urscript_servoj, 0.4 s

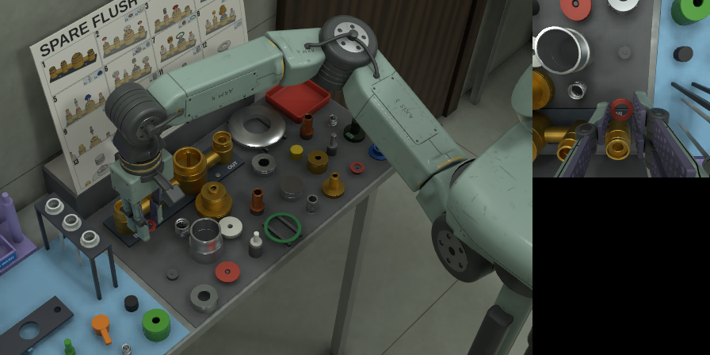R joints 13 107 -84 94 -72 95 -99, 647 307 92, 0 0 -100, -3 100 0, 25. Torso joints 570. Camera -95 815 1246, 45 -47 -76, -70 -72 4
servoj([0.2304, 1.8753, -1.4599, 1.6408, -1.2582, 1.6544, -1.7269])
rq_move(201)
set_torso([0.570])

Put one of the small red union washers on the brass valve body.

servoj([0.1731, 1.8630, -1.4909, 1.3998, -1.2943, 1.6946, -1.9118])
rq_move(207)
